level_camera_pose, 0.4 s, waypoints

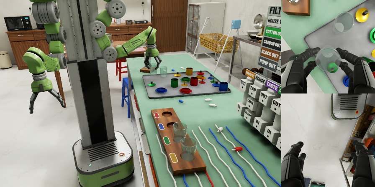R -492 477 914, 0 100 0, 92 0 40, 126, tips 18 -74 147, 18 74 147, -18 74 147, -18 -74 147. L 75 466 1464, 8 98 16, 91 0 -42, 39, tips 18 27 146, 18 -28 145, -18 -28 146, -18 27 146. Base. Camera 579, -2 42 91, 100 4 0
R377619478500600500592500540126t500500500i500500500m500500500r500500500 L519617616508598516591500458039t500500500i500500500m500500500r500500500 B500500500

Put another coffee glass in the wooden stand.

L545608596513599510564500423024t500487496i500518495m500518495r500482495
